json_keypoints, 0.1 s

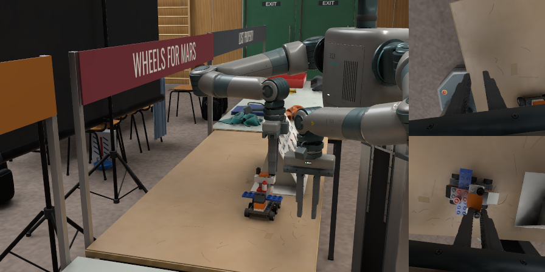R 369 -5 145, 0 0 -100, -64 -77 0, 14. L 393 240 101, -1 0 -100, 77 -64 0, 26. Base. Camera 1033 1216 623, -32 -91 -26, -94 34 -1
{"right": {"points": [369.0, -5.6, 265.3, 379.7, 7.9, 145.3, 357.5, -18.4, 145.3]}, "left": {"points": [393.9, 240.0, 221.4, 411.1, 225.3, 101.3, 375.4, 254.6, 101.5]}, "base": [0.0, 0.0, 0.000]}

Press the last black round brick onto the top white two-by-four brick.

{"right": {"points": [367.6, -5.0, 259.7, 374.1, 2.9, 139.7, 361.0, -12.8, 139.7]}, "left": {"points": [393.9, 239.8, 221.6, 411.1, 225.1, 101.6, 375.5, 254.4, 101.7]}}
